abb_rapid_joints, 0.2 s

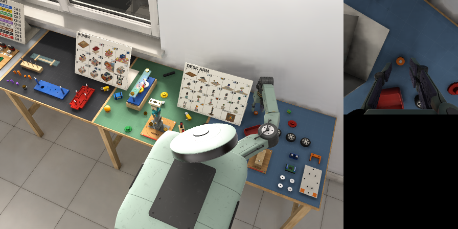R joints 47 102 -100 69 -75 85 -10, 841 -137 58, 0 1 -100, 51 -86 -1, 43. Torso joints 588. Base. Camera -420 -172 1669, 51 26 -82, 41 -91 -3
MoveAbsJ [46.9,102.0,-100.0,69.4,-74.9,84.8,-9.7], vmax, fine, tool0;
g_MoveTo 43.4;
Set_torso [588.4];
Set_base [0.0,0.0,0.0];

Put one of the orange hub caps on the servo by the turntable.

MoveAbsJ [46.7,101.0,-100.7,69.4,-75.6,83.8,-8.9], vmax, fine, tool0;
Set_base [0.0,0.2,0.0];
